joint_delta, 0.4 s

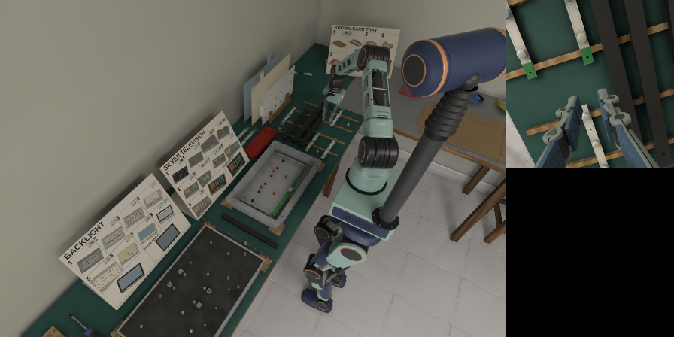R joints 64 59 9 77 -10 44 -138, 346 -504 78, 1 0 -100, 100 -6 1, 24. Torso joints 445. Base. Camera 13 862 1226, 33 -56 -76, -86 -51 0

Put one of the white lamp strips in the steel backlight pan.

R500499500501500499501500 B510451492
